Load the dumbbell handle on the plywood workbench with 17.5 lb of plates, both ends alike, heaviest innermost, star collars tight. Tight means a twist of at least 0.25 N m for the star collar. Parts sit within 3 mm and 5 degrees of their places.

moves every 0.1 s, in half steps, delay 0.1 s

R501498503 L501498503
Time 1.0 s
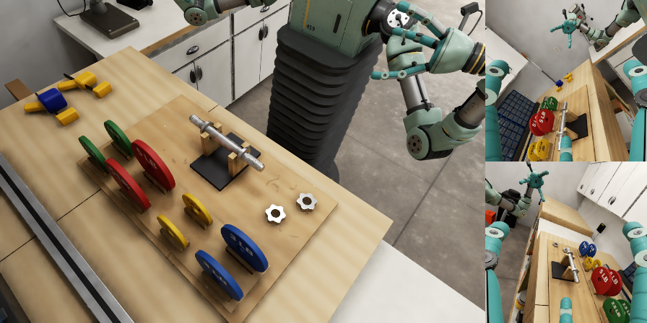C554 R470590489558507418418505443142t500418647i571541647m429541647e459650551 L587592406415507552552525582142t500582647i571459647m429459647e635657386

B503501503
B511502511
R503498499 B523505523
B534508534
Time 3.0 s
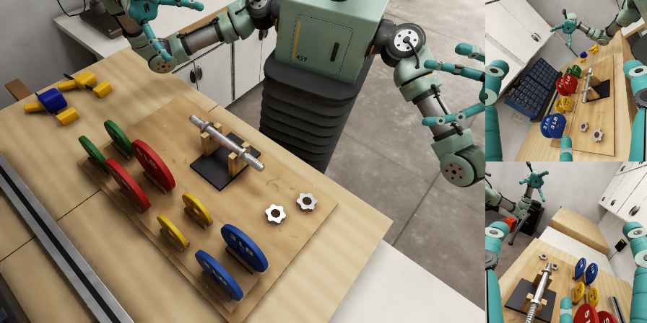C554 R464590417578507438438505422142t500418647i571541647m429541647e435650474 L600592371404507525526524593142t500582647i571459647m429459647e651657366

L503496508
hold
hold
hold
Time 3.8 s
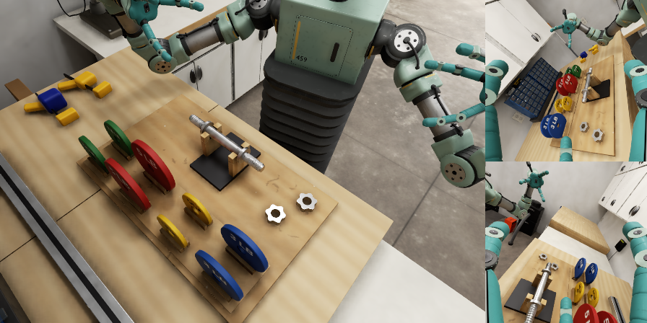C554 R464590417578507438438505422142t500418647i571541647m429541647e435650474 L600592371404507525526524593142t500584645i573458645m427458645e651657366

Lt500523483i520488484m480488484
Li514492488m486492488
Lt500506494
Lt500501498
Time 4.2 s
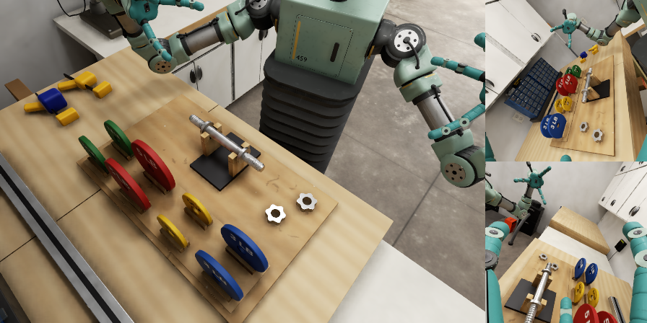C554 R464590418578507438438505422142t500418647i571541647m429541647e435650474 L600592371404507525526525593142t500609627i594445629m406445629e651657366

hold
R500500500503502497500t500505500i496498500m504498500 L497502501503500499500t500495504i495503504m505503504
R496508494512512487500t500512500i490494500m510494500 L480520492516502491500t500495505i495503504m505503504
R491516486522524477500i490494500m510494500 L460542482533506483500t500495505
R487524478530532469500t500510499i491495499m509495499 L442560472546508476500t500494505i496503503m504503503
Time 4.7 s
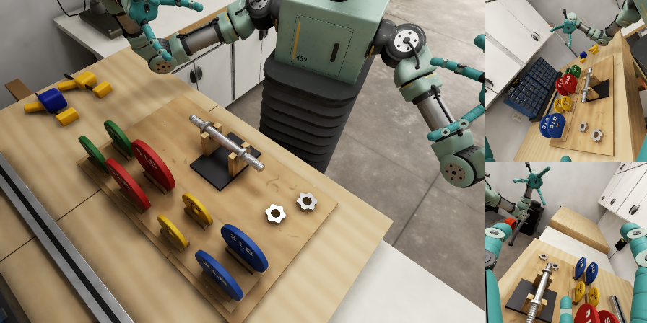C554 R464591417576506436435511424132t500426647i564537647m436537647e436653475 L598594370404508526527519594142t500605631i591447632m409447632e651659367

R486526475533536466500t500507500i491495500m509495500 L435568468552510473500t500496503i496503502m504503502
R484526474536536465500t500506500i490495500m510495500e512530509 L432570464554508472500t500492505i492505506m508505506e469532507
R486526475536538463500t500505500i490494500m510494500 L432572464554508472500t500499501i498501501m502501501e468530504
R487526473536536463500t500506500i490494500m510494500 L434572467555508470500e466528504
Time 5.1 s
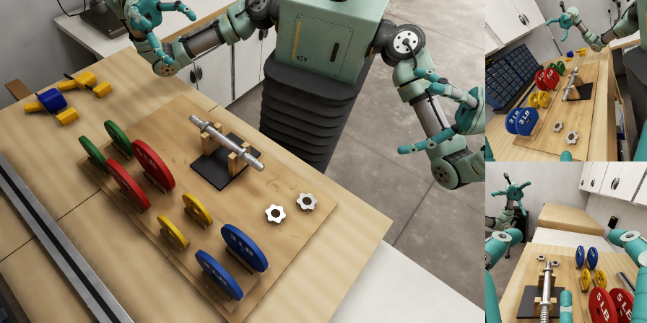C554 R461595412564506424427535442111t500435647i555532647m445532647e437657477 L588605365407513534533489594142t500600635i587450635m413450635e648663368

R487526473534538464500t500507500i490494500m510494500 L434572467555510470500e469524503
R484524474534536464500t500508500i490494500m510494500 L434572467555508470500t500501499e465520501
R484524474534538464500t500508500i490494500m510494500 L432572466554508472500
R485524473536536463500t500509500i490494500m510494500 L432572466554508472500
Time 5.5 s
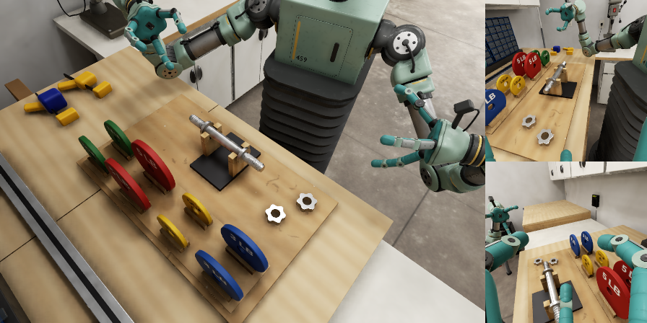C554 R458600406547512413428561469088t500443647i543525647m457525647e439659478 L576618359412515545533452581142t500600635i586450635m414450635e642668368

R487524473536536463500t500509500i490494500m510494500 L432572464554508472500
R487524473536536463500t500509500i490494500m510494500 L434572465554508472500
R485524473536538465500t500512500i495497500m505497500 L434572465552508471500
R486524471536538465500t500512500i495497500m505497500e490472487 L434572467554510472500e445504491
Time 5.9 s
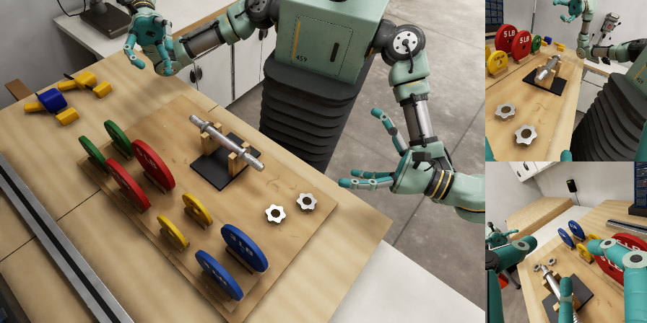C554 R454606400529525408443582504060t500455647i530517647m470517647e437656480 L563633351418512555525420555142t500600635i587450635m413450635e633671368

R486524471536538465500t500512500e489468480 L434572467553508470500e440498489
R486522471534536464500t500503499i493496498m507496498 L432574466555508470500
R485522473534536464500t500511496i483490493m517490493 L434572467552508471500
R485522473534536464500t500504499i496498499m504498499 L439566469549508474500
